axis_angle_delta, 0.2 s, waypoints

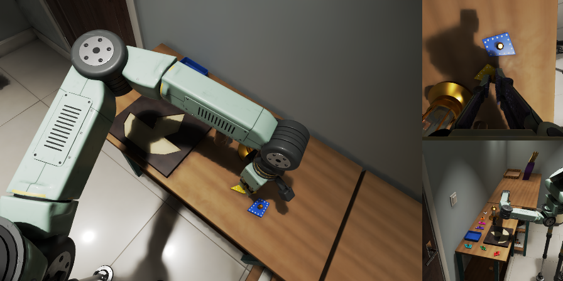R 510 -356 30, 0 0 -100, -79 61 0, 11. Base. Camera 304 -237 603, 48 2 -88, 23 -97 10

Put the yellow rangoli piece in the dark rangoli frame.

position: 0.0 0.0 0.1; rotation: -0.98 -0.14 0.16 0.1; gripper: 0.6
base: 0.0 0.0 0.0
